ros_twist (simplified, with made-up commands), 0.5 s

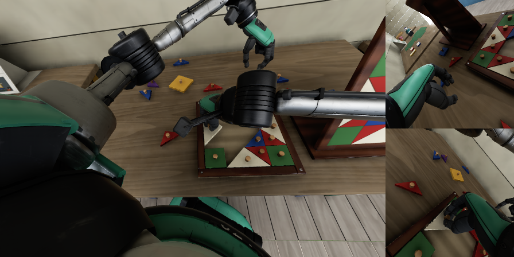R 356 128 67, 0 0 -100, 65 76 0, 4, tips 15 35 124, 24 56 126, 6 53 125, -10 42 57, -22 41 52. L 649 88 93, 0 -1 -100, -9 100 -1, 29, tips 15 -25 125, 24 -69 126, 7 -69 125, -10 -41 66, -22 -39 60. Base. Head 30 48. Camera 158 39 401, 41 33 -85, 48 -87 -11

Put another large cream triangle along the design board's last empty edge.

right_twist: {linear: {x: 0.000, y: 0.000, z: -0.037}, angular: {x: 0.00, y: 0.00, z: -0.02}}
right_gripper: {position: 0.000}
right_thumb: {thumb_x: 0.000, thumb_y: 0.000, thumb_z: 0.000}
right_index: {index_x: 0.000, index_y: 0.000, index_z: 0.000}
right_middle: {middle_x: 0.000, middle_y: 0.000, middle_z: 0.000}
right_ring: {ring_x: 0.000, ring_y: 0.000, ring_z: 0.000}
right_little: {little_x: 0.000, little_y: 0.000, little_z: 0.000}
left_twist: {linear: {x: 0.000, y: 0.000, z: 0.000}, angular: {x: 0.00, y: 0.00, z: 0.00}}
left_gripper: {position: 0.029}
left_thumb: {thumb_x: 0.000, thumb_y: 0.000, thumb_z: 0.000}
left_index: {index_x: 0.000, index_y: 0.000, index_z: 0.000}
left_middle: {middle_x: 0.000, middle_y: 0.000, middle_z: 0.000}
left_ring: {ring_x: 0.000, ring_y: 0.000, ring_z: 0.000}
left_little: {little_x: 0.000, little_y: 0.000, little_z: 0.000}
cmd_vel: {linear: {x: 0.000, y: 0.000}, angular: {z: 0.000}}
head: {pan: 0.00, tilt: 0.00}
